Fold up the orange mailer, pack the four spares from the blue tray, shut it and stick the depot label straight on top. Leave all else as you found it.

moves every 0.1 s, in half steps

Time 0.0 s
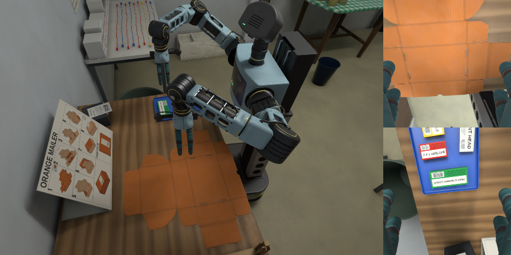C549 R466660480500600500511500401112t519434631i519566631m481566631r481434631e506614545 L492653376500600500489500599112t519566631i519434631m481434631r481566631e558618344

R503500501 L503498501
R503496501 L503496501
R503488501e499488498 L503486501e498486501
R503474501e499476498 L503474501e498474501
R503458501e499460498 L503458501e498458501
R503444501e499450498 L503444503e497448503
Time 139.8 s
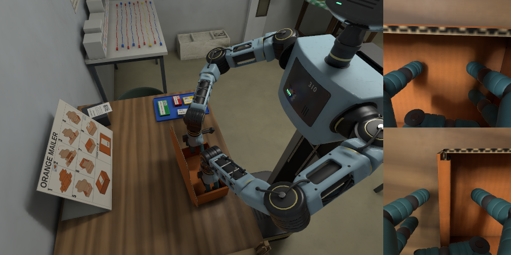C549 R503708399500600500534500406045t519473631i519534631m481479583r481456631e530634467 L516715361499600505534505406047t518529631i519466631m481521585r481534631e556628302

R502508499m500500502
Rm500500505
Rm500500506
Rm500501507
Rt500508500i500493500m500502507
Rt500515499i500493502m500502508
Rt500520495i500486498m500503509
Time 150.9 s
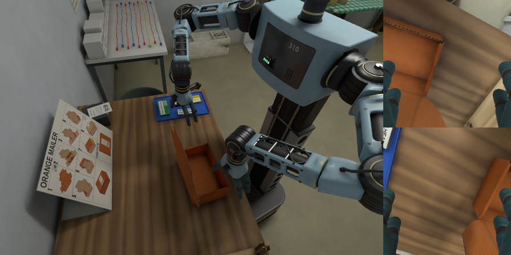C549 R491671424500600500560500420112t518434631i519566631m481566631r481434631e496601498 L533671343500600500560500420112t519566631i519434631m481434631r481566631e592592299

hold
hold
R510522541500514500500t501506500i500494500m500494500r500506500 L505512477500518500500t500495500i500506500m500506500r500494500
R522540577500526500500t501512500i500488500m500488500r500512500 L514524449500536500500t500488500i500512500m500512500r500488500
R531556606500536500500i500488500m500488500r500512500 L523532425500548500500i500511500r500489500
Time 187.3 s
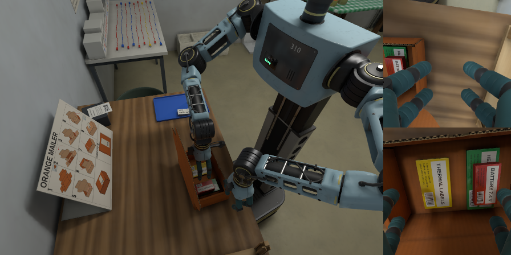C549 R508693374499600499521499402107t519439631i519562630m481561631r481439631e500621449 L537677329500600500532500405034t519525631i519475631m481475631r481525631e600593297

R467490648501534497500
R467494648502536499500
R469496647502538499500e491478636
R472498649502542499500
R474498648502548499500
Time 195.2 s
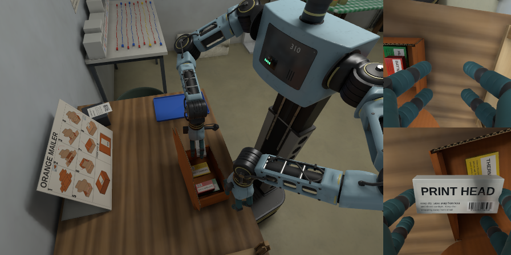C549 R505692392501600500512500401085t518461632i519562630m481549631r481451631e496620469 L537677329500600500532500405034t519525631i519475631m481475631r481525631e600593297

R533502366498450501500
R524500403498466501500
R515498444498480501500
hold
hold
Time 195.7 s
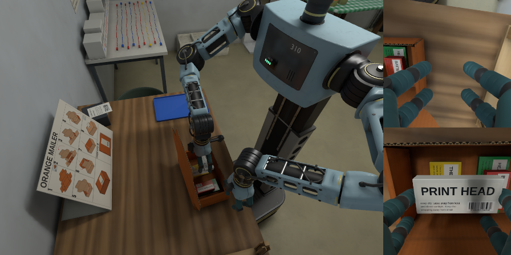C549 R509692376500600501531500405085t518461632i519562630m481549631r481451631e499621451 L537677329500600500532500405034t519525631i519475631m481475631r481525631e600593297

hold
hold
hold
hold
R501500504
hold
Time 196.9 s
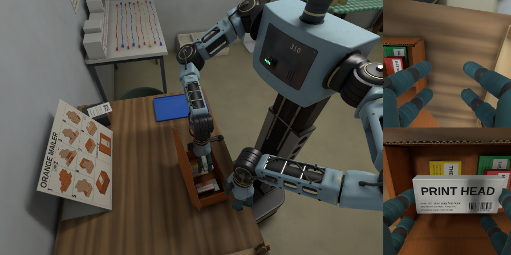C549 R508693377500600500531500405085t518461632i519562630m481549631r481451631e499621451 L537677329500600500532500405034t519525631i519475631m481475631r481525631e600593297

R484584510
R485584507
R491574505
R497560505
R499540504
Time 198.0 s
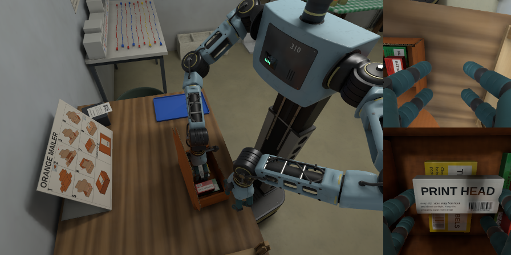C549 R506712378500600500531500405085t518461632i519562630m481549631r481451631e504627448 L537677329500600500532500405034t519525631i519475631m481475631r481525631e600593297

R504498492t500499500i500499500
R504498492t500498500i500502500m500502500r500498500
R503494495t500498501i500505500m500505500r500495500
R504472499t500485500i500506500m500510500r500490500
R505444503t500484500i500503501m500506500r500494500
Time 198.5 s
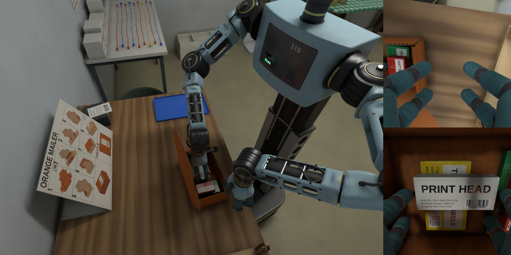C549 R506711376500600500531500405096t518454632i519566630m481553631r481446631e505626447 L537677329500600500532500405034t519525631i519475631m481475631r481525631e600593297

R506416506t500489499m500504500
R505402509i500499501
R505422509
Ri500496501
Ri500494500
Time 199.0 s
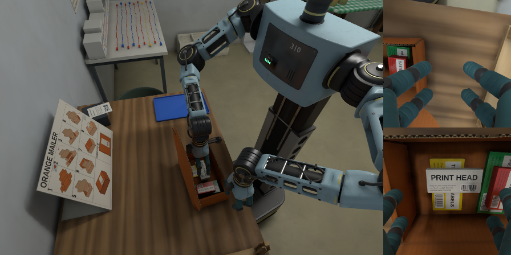C549 R507696377500600500531500405106t518443631i519565631m481557631r481443631e500622451 L537677329500600500532500405034t519525631i519475631m481475631r481525631e600593297

Ri500491500
hold
hold
R497480541500482500500t500505500i500496500m500495500r500505500e480482534
R493460580500464500500t500511500i500489500m500489500r500511500
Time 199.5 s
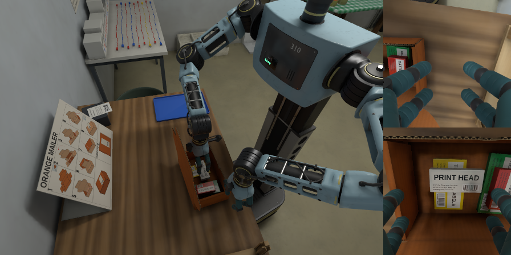C549 R507694379500600500535500406094t518446631i519556631m481555631r481446631e499621452 L537678329500600500532500405034t519525631i519475631m481475631r481525631e600593297

R487444612500448500500t500511500i500489500m500489500r500511500
R484436623500440500500t500511500i500489500m500489500r500511500
R484432615502432499500t500511500i500489500m500489500r500511500
R484430598502428499500t500511500i500489500m500489500r500511500 L501496502500504500500
R484426566502424499500t500511500i500489500m500489500r500511500 L500482500500522500500
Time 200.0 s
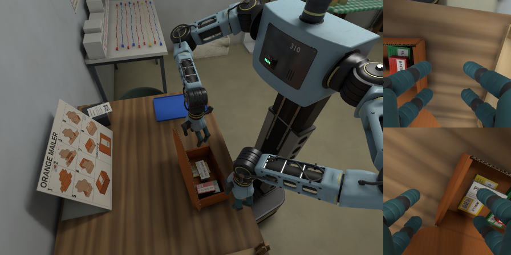C549 R503681400500600499571500429059t518464632i519539631m481538631r481462631e492612473 L537677329500600500531500405034t519525631i519475631m481475631r481525631e600593297

R484424539502424499500t500512500i500489500m500489500r500512500 L496464499500542500500
R479420520502424499500t500505500i500488500m500489500r500511500 L492452501500560500500
R473418509502424499500t500505500i500495500m500495500r500505500 L487448500500568500500e490476501
R467420503502424499500i500494500m500495500r500504500 L481450500500572500500e487472500
R460428499502424499500t500506499i500494499m500494499r500506499e488454496 L475454500500572500500
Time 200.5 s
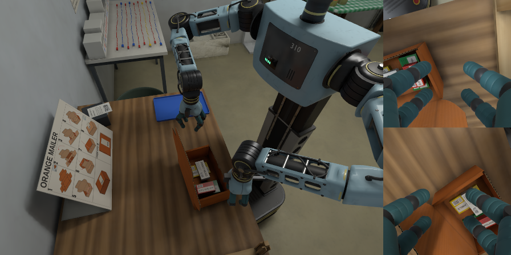C549 R498666404500600499596500474038t518474632i519528632m481527632r481473631e490602480 L534668329500600500491500400034t519525631i519475631m481475631r481525631e599589297

R452446495502424499500t500501500i500497500m500497500r500502500 L470460498500574500500
R441462488500424500500 L463462498500574500500
R424476469500426500500m500501500r500499500 L459468497500572500500
R413482453500432500500 L455472498500572500500
R429488458500450500500 L450478496500572500500
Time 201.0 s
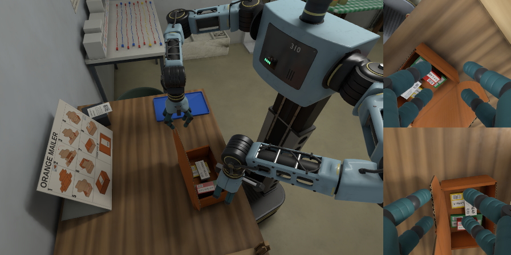C549 R484659398501600500597499523035t518474632i519526632m481525631r481475631e488597476 L526662328500600500444500417034t519525631i519475631m481475631r481525631e594586298

L446482495500572500500
L441486494500572500500
R497498499499496503500 L434490497501572502500
R501498502 L415490497501572502500
L400490498500568500500
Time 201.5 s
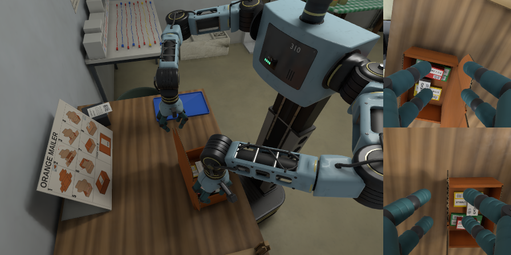C549 R481659396501600500595499531035t518474632i519526632m481526631r481475631e488597472 L512660326501600501412501453035t519525631i519475631m481475631r481525631e584586301

L419492498500550500500
L450494502e456498525
L482496502499512503500
hold
L503498501
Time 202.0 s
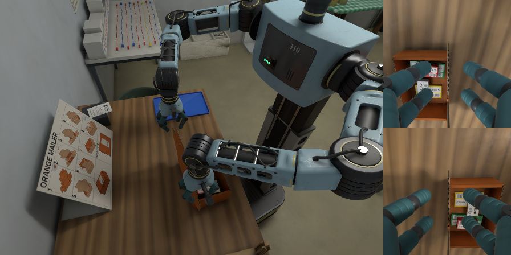C549 R481659396501600500595499531035t518474632i519526632m481526631r481475631e488597472 L504659326501600500405501469035t519525631i519475631m481475631r481525631e576586306

hold
R503502501t500506500i500494500m500495500r500505500 L500502500t500494500i500505500m500505500r500495500
R505518503 L504520501
R509536501t500506500i500494500m500495500r500505500 L509536501t500494500m500505500r500495500
R509546501t500503499i500497499m500497499r500503499 L511546501t500499500m500502500r500498500
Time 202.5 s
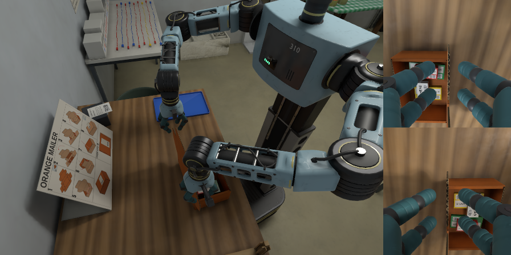C549 R481662396501600500595499531023t518481632i519520631m481521631r481480631e488598472 L504662326501600500405501469024t519519631i519479631m481479631r481520631e576587306

R507548502t500507498i500490497m500490497r500510497 L508546499t500495498i500507498m500508498r500492498
R503546503t500501500i500499500m500497500r500502500 L504546501t500499500i500503500m500502500r500498500
R503542503 L503542501t500495499i500505499m500506498r500494498
R503530501i500503501m500502501 L501530502t500501501i500499501m500499501r500501501
R503516501t500499500
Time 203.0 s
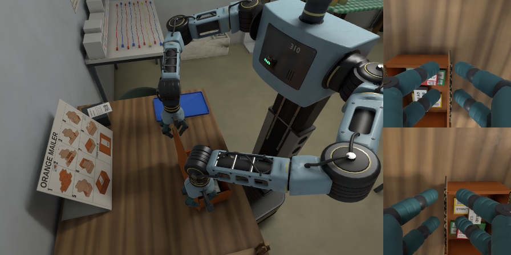C549 R482670396501600500595499531019t518482631i519518631m481517631r481482631e489601471 L505670326501600500405501469017t519516631i519483630m481484630r481516630e575591306

L503506501
hold
hold
hold
Rt500505500i500495500m500496500r500505500 Lt500494500i500505500m500506500r500495500
hold
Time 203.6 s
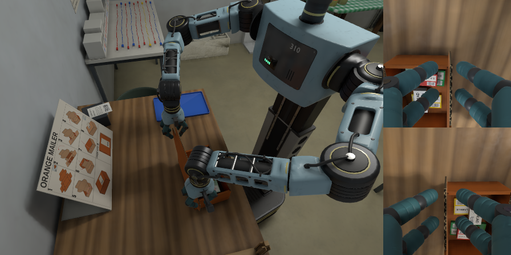C549 R482671396501600500595499531018t518483631i519517631m481517631r481483631e489602471 L505671326501600500405501469018t519517631i519483631m481483631r481517631e575592307

Rt500505500i500495500m500496500 Lt500494500i500505500m500506500r500494500
Rt500505500i500495500m500496500r500505500 Lt500494500i500505500m500506500r500494500
Rt500505500i500495500m500496500r500505500 Lt500494500i500505500m500506500r500495500
Rt500505500i500495500m500496500r500505500 Lt500494500i500505500m500506500r500494500
Rt500505500i500495500m500496500r500505500 Lt500495500i500505500m500505500r500494500
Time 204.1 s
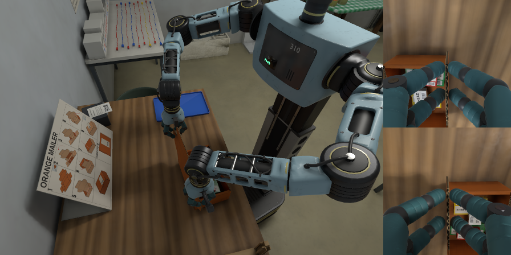C549 R482671396501600500595499531002t518491631i519510631m481511631r481490631e489602471 L505671326501600500405501469001t519508632i519490631m481492632r481509632e575592307

Rt500505500i500495500m500496500r500505500 Lt500498499i500501500m500502499r500498499
Rt500500499i500500499m500496500 Lt500490494i500514493m500515492r500486492
Rt500505497i500491496m500493497r500507497 Lt500482489i500526484m500528482r500474483
Rt500514492i500477487m500480489r500520488 Lt500477485i500534476m500535475r500466476
Rt500522487i500467478m500470479r500530478 Lt500478486i500533477r500468477
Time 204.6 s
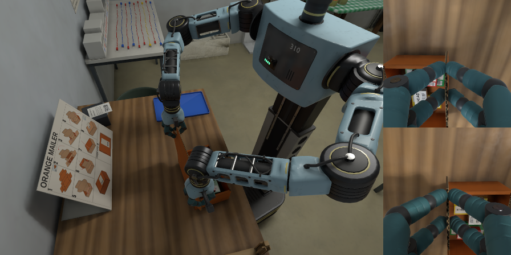C549 R482671396501600500595499531000t518494630i519507631m481508631r481494631e489602471 L505671326501600500405501469000t519505630i519492631m481494631r481506631e575592307

R503498503500504500500t500523486i500466476m500468477r500532476 L505496503500496500500
R511498503500524500500t500522487m500469478r500531478 L511496507500474500500
R520498504500548500500e500500500 L520498510498450501500e507494496
R528498503499568503500e501502502 L526498514499432503500e512494492
R532498502499576503500e501504502 L527498518499424503500e515494493
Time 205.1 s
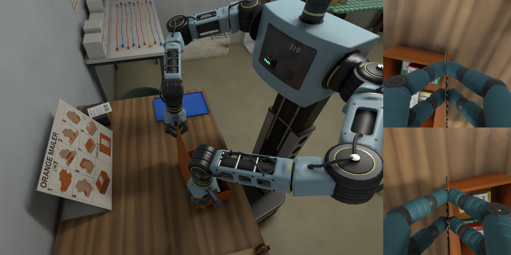C549 R484671397500600500600500506000t518494630i519507631m481507630r481495630e489602472 L507671327500600500416500446000t519505630i519492630m481494631r481506630e576591305

R534498501499580503500 L526498521499420504500e516496490
R535500499497582503500 L527500523499418504500
R534500495497584505500 L525500525499416504500
R535502492496584506500 L524500528500416506500
R537502490494582506500 L523502530501418508500
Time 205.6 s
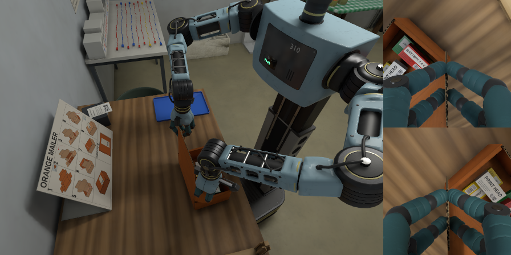C549 R491671396497600499588502453000t518494630i519507631m481507630r481495630e490604472 L512671332497600499457497410000t519505630i519493630m481494631r481506630e580591303

R536502488492582507500 L521502531501418510500
R535504484491582510500 L519502532502418512500e511500494
R534504482489580510500 L520504533503418514500
R534508482487580513500e506520481 L520506533504420518500
R539512485483578518500 L522510535504422524500
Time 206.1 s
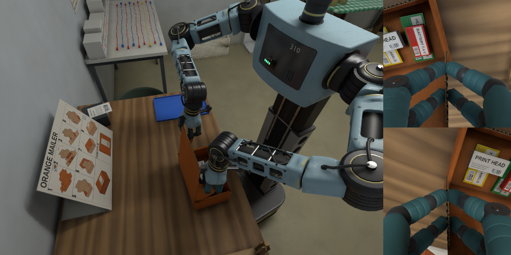C549 R497672393489599496550503414000t518494630i519507631m481507630r481495630e491608470 L515672338488599496511497401000t519505630i519493630m481494631r481506630e583592302

R546520491478572529500 L531518536503428535500
R554528499473562539500 L541528535501438546500
R559540506468542551500 L551538533496456558500
R563550511470524561500 L558548529491474566500
R558558514472510566500 L556558523484490571500
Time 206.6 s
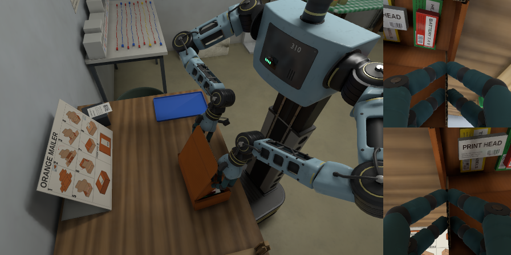C549 R507679393457589487520495402000t518494630i519507631m481508630r481496630e494616467 L523679343458589485542505409000t518505630i519493630m481493631r481506630e591598300

R554566518477502569500 L555564519479500570500
R547570520480494572500e548564448 L549568515475506570500
R541570520486490570500 L544566513473510564500
R528552516490490552500 L534548512478510547500
R518530511 L522528509
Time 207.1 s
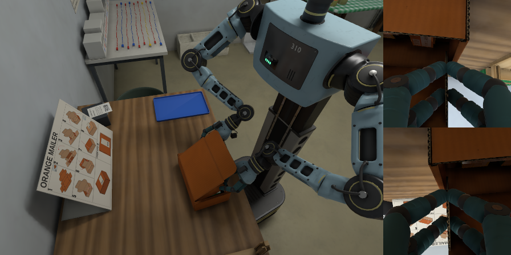C549 R514690395425561476526494404000t518494630i519507631m481508630r481495630e503628458 L530691345425562475536506407000t519505630i519493630m481494631r481506630e601614303

Rt500521488i500468477m500468477
Lt500479487m500534474r500469478
hold
hold
L503496503t500484491i500525484m500527482r500475484
L506494504t500494498i500509496m500510496r500491496
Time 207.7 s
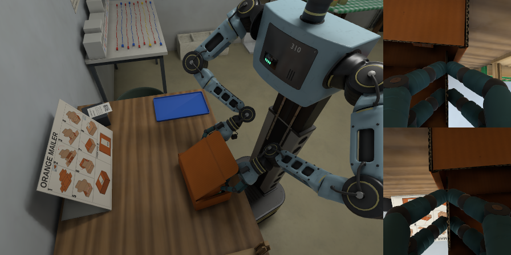C549 R514691395423559475527494404000t518494630i519507631m481508630r481495630e504629456 L531691346423559475535506406000t519506630i519493630m481494631r481507631e602616304

L506494504t500501500i500499500m500499500r500501500
L510492505t500503500i500497500m500497500r500503500
L522484509t500504500i500495500m500495500r500504500
L536474513501500502500t500514499i500486500m500486499r500513499
L545464514504496505500t500515499i500489500m500488499r500513499
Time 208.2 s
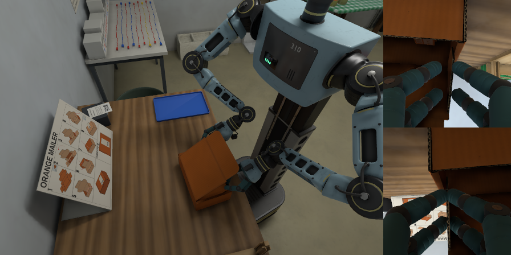C549 R514691395423559475527494404000t518494630i519507631m481508630r481495630e504629456 L534689347423559475535506406017t519516631i519483631m481484631r481516631e604615303

L549458509510492509500t500511500m500492500r500510500
L545458495525478525500t500503500i500498500r500503500e547488490
L539462483544466542500t500498500
L530468475558458554500t500498500
L525474473567458560500
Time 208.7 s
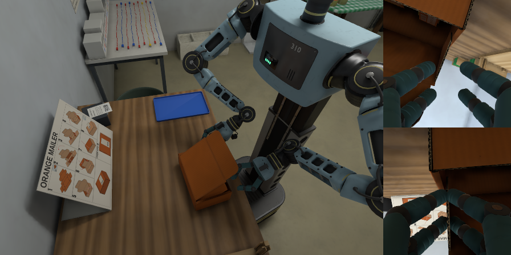C549 R514691395423559475527494404000t518494630i519507631m481508630r481495630e504629456 L542681345416547473546536419026t519521631i519479631m481479631r481522631e613614302

L521478474570460563500
L517478475572464562500e527508506
L513480481574470564500e517510507
L508478487576474563500e509514508
L503476501580478562500e502522512
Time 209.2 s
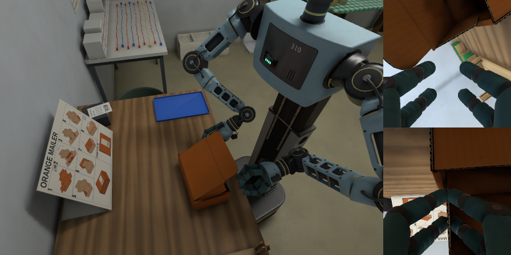C549 R514691395423559475527495404000t518494630i519507631m481508630r481495630e504629456 L544676340407523470534585460026t519521631i519479631m481479631r481521631e620615303

L496474520580482557500e491532516
L487476549570486550500
L478480573556492542500
L471486590535496530500
L467492597517498520500
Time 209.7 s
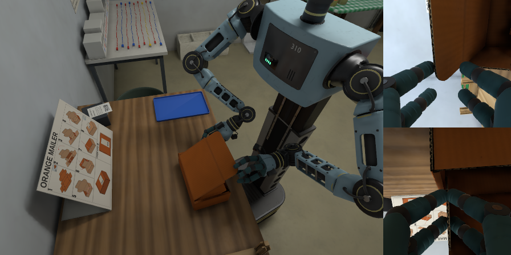C549 R514691395423559475527495404000t518494630i519507631m481508630r481495630e504629456 L541672351405507469507600500026t519521631i519479631m481479631r481521631e615624308

L469496601e445566556
L472498598502500506500e448560558
L480498572
Rt501521488m500467476
L496498518
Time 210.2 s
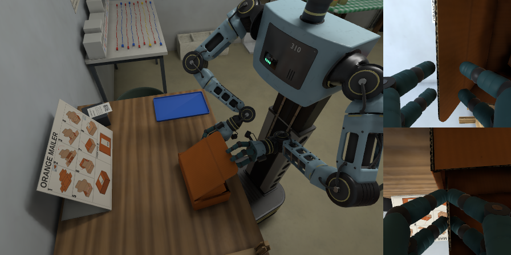C549 R514691395423559475527495404000t519494630i519507631m481508630r481495630e504629456 L536672365405503469503600501026t519521631i519479631m481479631r481521631e607635317

hold
L501500504
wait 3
R501500504t500511495i500482491m500482490r500517491 Lt500496500i500505500m500505500r500496500
R503498503t500501500i500501500m500501500r500501500
R506496504t500498500i500502500m500502500r500498500 Lt500496500m500505500r500496500
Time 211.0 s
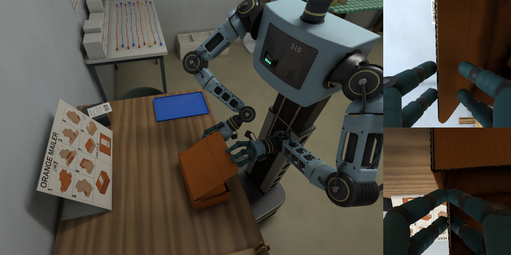C549 R514691396423559475527495404000t519493631i519508631m481509631r481495631e504629456 L536672366405504469503600501020t519518631i519482631m481482631r481519631e606635317

Rt500496500i500504500m500503500r500496500 Lt500496500i500505500m500505500r500496500
R507496502t500489500i500510500m500509500r500488500 Lt500496500m500505500r500496500
R509494503t500479500i500522500m500524500r500476500 Lt500496500i500505500m500501499r500496500
R523486505t500471500i500531500m500532500r500467500 Lt500496500i500505500m500500499r500496500
R535476511t500465500i500535500m500535500r500464500 Lt500496500i500505500r500496500
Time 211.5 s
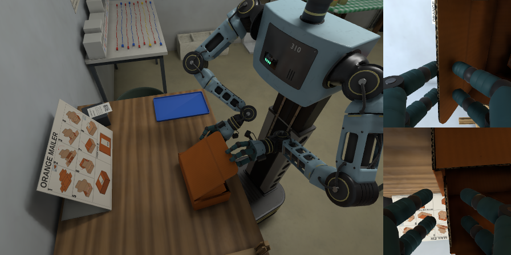C549 R516690396423559475527494404040t519472631i519528632m481530632r481473631e505630456 L536672366405504469503600501009t519513631i519487631m481486631r481514631e606635317

R537468528501498496500m500523500 Lt500496500i500499500r500496500
R525464551501494489500i500515499 Lt500496500m500499500r500496500
R501468580501486477500e450448584 Lt500496500r500496500
R476474599500480462500t500499500e435410634 Lt500496500r500496500
R446482584495480449500m500501499e437378663 Lt500496500r500496500
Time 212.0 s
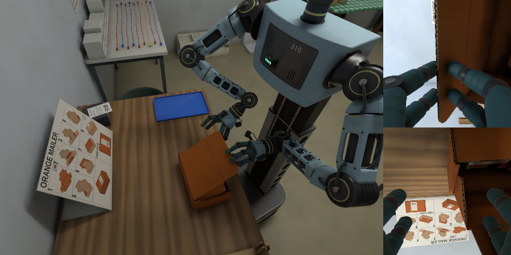C549 R519685406432567470533492406089t519447631i519553631m481553632r481448631e499624467 L536672365405504469503600501005t519507631i519486632m481485631r481508631e606635317

R419484553493482441500r500499500e455360669 Lt500499500i500503499m500501500r500499500
R391486522492486439500e480360654 Lt500493496i500517493m500515494r500488494
R374488500491486442500e498372625 Lt500485490i500529484m500527486r500477485
R364488478493488441500e498390568 Lt500479486i500534478m500533480r500470478
R367488456494490443500e487410513 Li500532480m500530482
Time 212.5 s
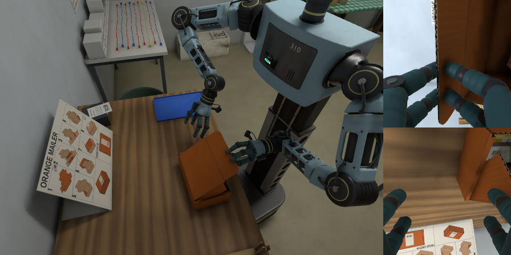C549 R500684412466587464537477410090t519447631i519553631m481553631r481447631e493599493 L536672366405504469504600501000t519504629i519490630m481489630r481503629e606635317

R385488421495492449500e471432444 Lt500481489r500473481
R407492388496494457500
R431496363497496467500
R448502351497496473500
R462508348499496479500
